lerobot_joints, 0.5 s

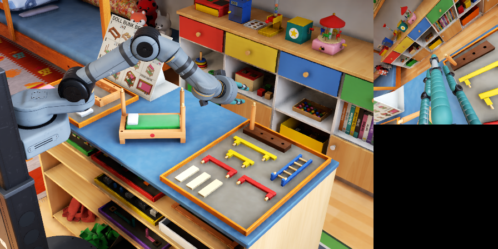R joints 36 14 49 87 -76 -55 67, 716 -383 201, 86 12 -50, 14 -99 0, 41. Torso joints 735. Base. Camera -576 -1314 1106, 61 57 -55, 69 -73 1
{"j1.pos": 35.9, "j2.pos": 14.1, "j3.pos": 49.5, "j4.pos": 87.2, "j5.pos": -75.9, "j6.pos": -55.3, "j7.pos": 67.2, "grip.pos": 32, "t1.pos": 734.9, "forward.pos": 0.0, "left.pos": 0.0, "turn_left.pos": 0.0}

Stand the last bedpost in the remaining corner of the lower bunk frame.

{"j1.pos": 29.7, "j2.pos": 19.7, "j3.pos": 60.8, "j4.pos": 79.4, "j5.pos": -67.2, "j6.pos": -48.3, "j7.pos": 59.1, "grip.pos": 32, "t1.pos": 735.7, "forward.pos": 0.0, "left.pos": -0.1, "turn_left.pos": 0.0}
